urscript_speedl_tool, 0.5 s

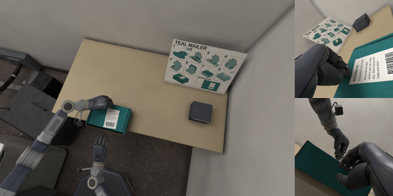R -263 974 83, 10 50 86, 5 -87 49, 13, tips 15 33 124, 21 61 125, 4 61 125, -13 61 121, -27 64 109. L -217 943 255, 46 88 10, -86 47 -20, 0, tips 15 -58 117, 22 -45 123, 5 -48 124, -13 -51 122, -27 -52 110. Base. Camera 1883, 0 95 32, 100 0 0

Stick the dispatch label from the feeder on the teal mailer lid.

speedl(in_tool([0.000, 0.009, 0.079, 0.00, 0.00, 0.00]), a=5) # right
rq_move(223) # right
set_thumb([0.000, 0.000, 0.000]) # right
set_index([0.000, 0.000, 0.000]) # right
set_middle([0.000, 0.000, 0.000]) # right
set_ring([0.000, 0.000, 0.000]) # right
set_little([0.000, 0.000, 0.000]) # right
speedl(in_tool([-0.022, -0.017, -0.001, 0.00, -0.01, -0.02]), a=5) # left
rq_move(255) # left
set_thumb([0.000, 0.000, 0.000]) # left
set_index([0.000, 0.000, 0.000]) # left
set_middle([0.000, 0.000, 0.000]) # left
set_ring([0.000, 0.000, 0.000]) # left
set_little([0.000, 0.000, 0.000]) # left
set_base([0.000, 0.000, 0.000])
